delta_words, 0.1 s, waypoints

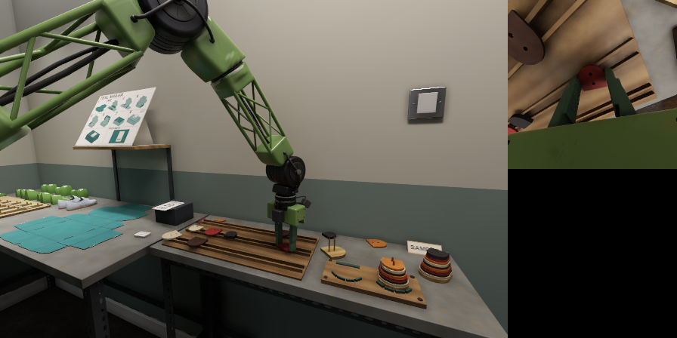R 91 339 663, 0 100 0, 69 0 -73, 42. Base. Camera 357, 0 14 99, 100 2 0

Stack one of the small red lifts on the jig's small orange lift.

R right 0 cw 1 close 9 B501500500
